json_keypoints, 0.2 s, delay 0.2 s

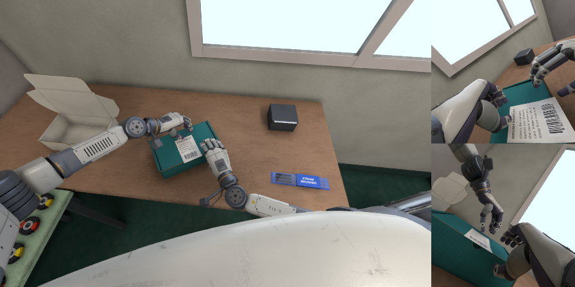R 477 -69 92, 77 15 -62, 61 11 78, 51, tips 15 14 124, 21 80 126, 4 80 125, -13 81 122, -27 83 109. L 578 -8 108, 6 -36 -93, -48 81 -34, 25, tips 13 -25 124, 21 -65 125, 4 -66 125, -12 -66 121, -27 -68 109. Base. Head -14 57. Camera 117 -17 719, 53 -13 -84, -25 -97 0
{"right": {"points": [384.8, -87.9, 166.7, 455.3, -73.4, 64.2, 498.9, -65.4, 120.3], "thumb": [15.0, 13.7, 124.1], "index": [20.7, 80.1, 125.5], "middle": [4.3, 80.3, 125.0], "ring": [-12.7, 80.7, 121.6], "little": [-27.4, 82.8, 109.0]}, "left": {"points": [571.4, 35.4, 219.5, 567.5, 10.8, 100.0, 589.3, -25.8, 115.4], "thumb": [13.2, -25.2, 124.4], "index": [21.0, -65.2, 125.2], "middle": [3.7, -65.7, 125.0], "ring": [-12.1, -66.2, 121.4], "little": [-27.1, -68.2, 109.1]}, "base": [0.0, 0.0, 0.000], "head": [-0.248, 0.999]}

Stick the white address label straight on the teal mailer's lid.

{"right": {"points": [398.1, -99.6, 143.0, 459.0, -88.0, 34.3, 507.4, -78.4, 85.9], "thumb": [15.1, 13.5, 124.1], "index": [20.7, 79.8, 125.5], "middle": [4.3, 80.3, 124.9], "ring": [-12.7, 80.4, 121.6], "little": [-27.3, 83.0, 108.9]}, "left": {"points": [569.3, 35.0, 209.3, 565.8, 9.5, 90.1, 586.6, -25.5, 104.9], "thumb": [15.0, -27.8, 124.1], "index": [21.0, -65.5, 125.3], "middle": [3.8, -65.8, 124.9], "little": [-27.1, -68.0, 109.1]}}
